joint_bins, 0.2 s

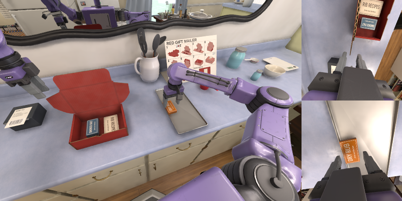R joints 95 69 86 106 -52 -110 80, 486 -330 56, 0 -1 -100, -13 -99 1, 69. L joints 132 21 44 57 -5 -109 -44, 614 218 242, 1 -7 -100, -99 16 -2, 32. Torso joints 752. Base. Camera 123 -33 554, 63 -29 -72, -42 -91 0

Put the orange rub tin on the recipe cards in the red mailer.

124 128 127 128 122 135 125 188 129 129 128 129 128 128 128 87 128 128 128 128
